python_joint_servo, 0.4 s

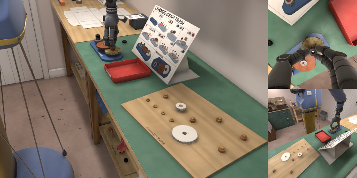R joints 106 -2 -127 108 -49 5 -41, 595 149 943, -1 1 -100, -54 -84 0, 17, tips 0 -21 176, 15 19 178, -15 18 177. Torso joints 833. Base. Camera 317 -1288 1571, 23 81 -54, 96 -27 1
arm.servo_j([1.855, -0.037, -2.218, 1.880, -0.860, 0.088, -0.720])
arm.gripper.move(0.017)
arm.move_thumb(0.000, -0.021, 0.176)
arm.move_index(0.015, 0.019, 0.178)
arm.move_middle(-0.015, 0.018, 0.177)
torso.move(0.833)
base.move(0.000, 0.000, 0.000)

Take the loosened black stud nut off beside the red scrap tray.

arm.servo_j([1.929, -0.091, -2.310, 1.896, -0.730, 0.118, -1.466])
arm.gripper.move(0.002)
arm.move_thumb(0.000, -0.011, 0.173)
arm.move_index(0.015, 0.011, 0.175)
arm.move_middle(-0.015, 0.013, 0.175)
